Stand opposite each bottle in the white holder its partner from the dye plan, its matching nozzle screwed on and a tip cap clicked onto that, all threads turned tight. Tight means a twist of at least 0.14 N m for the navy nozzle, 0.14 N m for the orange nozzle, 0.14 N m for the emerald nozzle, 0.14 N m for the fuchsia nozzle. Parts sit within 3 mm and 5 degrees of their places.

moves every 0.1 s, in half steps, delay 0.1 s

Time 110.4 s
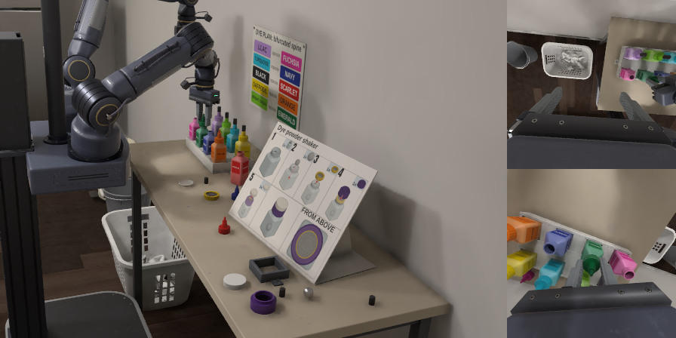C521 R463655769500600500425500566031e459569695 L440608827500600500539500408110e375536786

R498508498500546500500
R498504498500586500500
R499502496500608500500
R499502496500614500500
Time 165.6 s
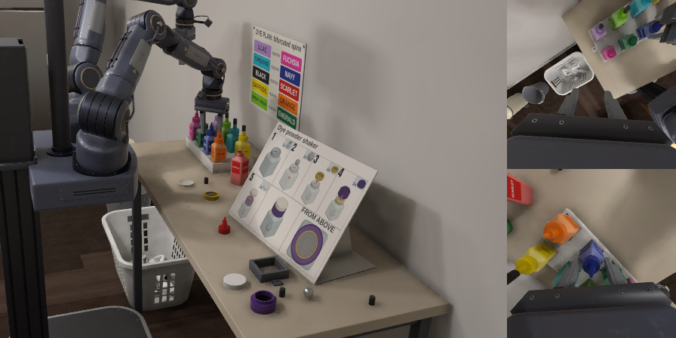C521 R471657750500600500404500527049e423563698 L441608808500600500479500402049e375538767

R498468498
R501438494500496500485
R517414475500478500500
R537416449496456501500
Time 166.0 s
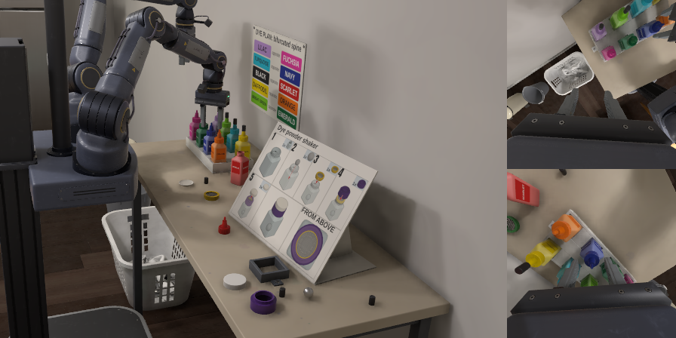C521 R472647748500600500402500521049e423558695 L441608808500600500479500402049e375538767

R562440419494432501500
R579472396492412500500e549466449
R584502389490404498500
R587514387491400496500
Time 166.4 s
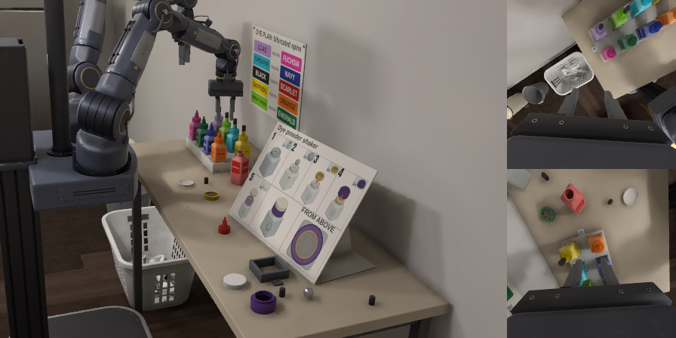C521 R487640729502600495406500465034e433550684 L441608808500600500479500402049e375538767

R584520391493402496500
R586524391493402494500
R586526393495402493500
R586528393495402493500
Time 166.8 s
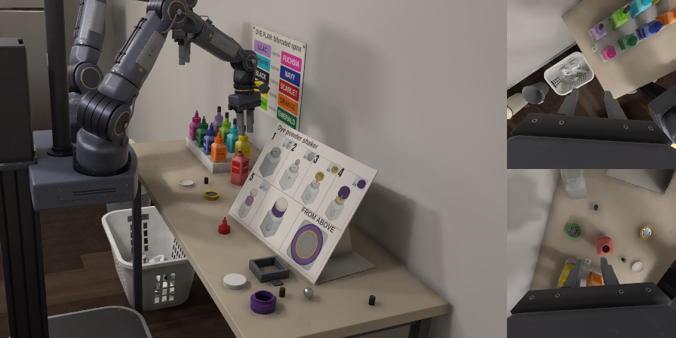C521 R505645707510599495451500413034e445546671 L441608808500600500479500402049e375538767

R583536397498406491500
R574550407500414492500
R552576435499438494500
R528594463499466496500
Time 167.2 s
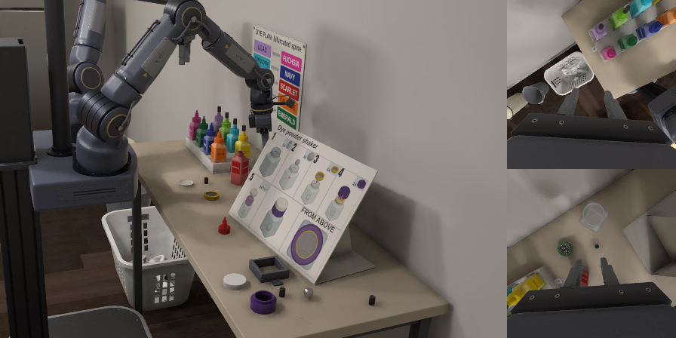C521 R521656689517599502508500400034e458549657 L441608808500600500479500402049e375538767

R509592486500486498500
R501566496
R496536499500500500500
R496512499
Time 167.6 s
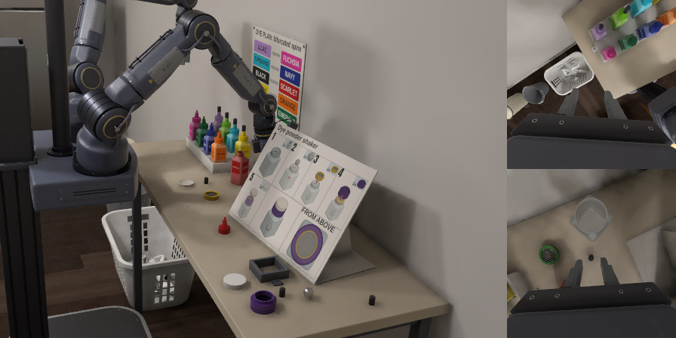C521 R522671688517599502514500401034e465556659 L441608808500600500479500402049e375538767

hold
R498498498
R500502498
R500520500
R498540500
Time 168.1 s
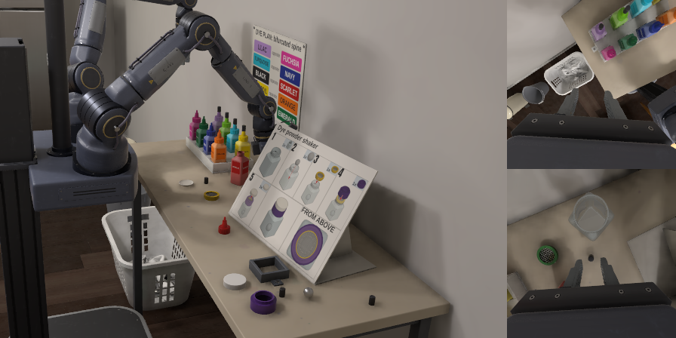C521 R522672688517598502514500401034e466557660 L441608808500600500479500402049e375538767

R498546500
R498540500
R498524500
R498508498
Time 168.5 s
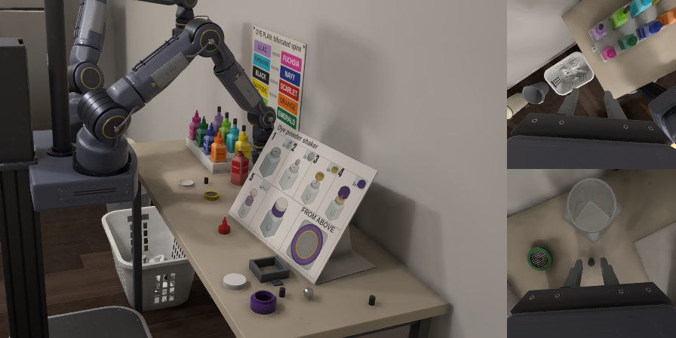C521 R522681688517599502514500401034e468562662 L441608808500600500479500402049e375538767

hold
R498498498500500500466
R498498498
hold
